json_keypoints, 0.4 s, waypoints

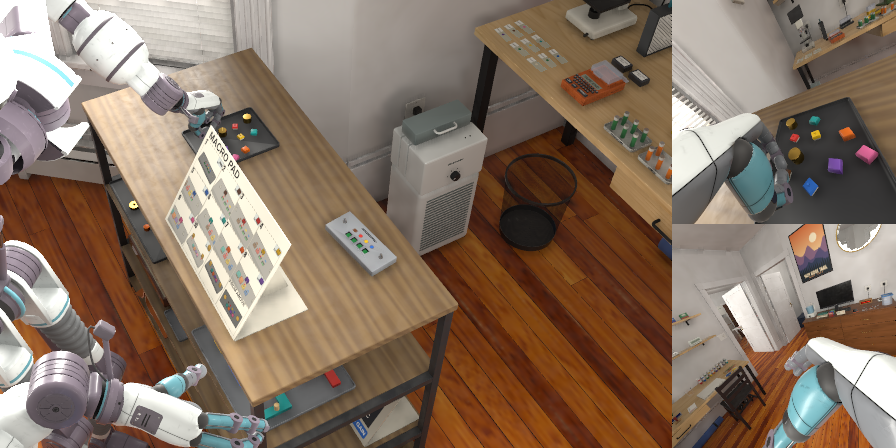R 653 -323 511, 41 70 -58, 88 -48 4, 119, tips 21 -14 152, 30 130 154, 6 130 155. L 144 707 14, 3 7 -100, -30 -95 -8, 0, tips 24 -46 133, 28 -65 135, 9 -54 93. Base. Camera 990 -926 1702, -18 63 -75, 95 30 2
{"right": {"points": [603.7, -407.1, 580.9, 591.9, -289.5, 508.4, 713.7, -356.2, 513.6], "thumb": [21.3, -13.6, 151.9], "index": [29.9, 129.6, 153.6], "middle": [5.8, 130.2, 154.5]}, "left": {"points": [140.6, 698.0, 133.5, 141.1, 697.3, 13.1, 147.0, 716.3, 14.6], "thumb": [24.0, -46.4, 132.9], "index": [27.7, -65.5, 135.1], "middle": [8.6, -54.2, 92.6]}, "base": [0.0, 0.0, 0.000]}

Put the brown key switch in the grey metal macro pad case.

{"right": {"points": [603.8, -406.3, 581.2, 592.1, -288.6, 508.7, 713.9, -355.4, 513.9], "thumb": [21.2, -13.5, 151.9]}, "left": {"points": [142.6, 720.7, 132.6, 143.0, 720.0, 12.2, 149.1, 739.3, 13.8], "thumb": [25.0, -48.7, 131.6], "index": [28.2, -63.0, 134.1], "middle": [8.6, -53.2, 88.6]}, "base": [0.0, -0.1, 0.000]}
